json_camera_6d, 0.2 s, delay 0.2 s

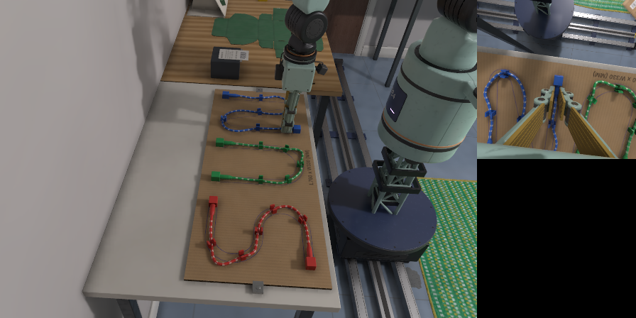R 156 -112 1174, -5 72 69, -5 69 -72, 11. Camera 757, 4 -72 -70
{"arm": {"position": [0.156, -0.112, 1.174], "rotation": [0.998, 0.070, 0.003, -0.046, 0.693, -0.719], "gripper": 0.011}}

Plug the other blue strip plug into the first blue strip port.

{"arm": {"position": [0.168, -0.111, 1.175], "rotation": [0.998, 0.066, -0.001, -0.047, 0.696, -0.717], "gripper": 0.000}}
